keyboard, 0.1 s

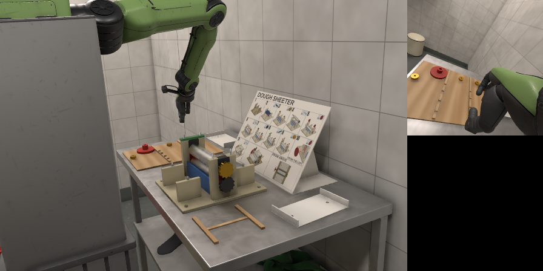R -112 355 1428, -8 99 10, -12 -11 99, 17, tips 17 24 107, 17 70 107, 7 43 74, -10 40 66. Base. Camera 533, -2 28 96, 100 6 0

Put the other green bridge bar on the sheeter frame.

> d6 f2 s3 i1 e4 j1 x1
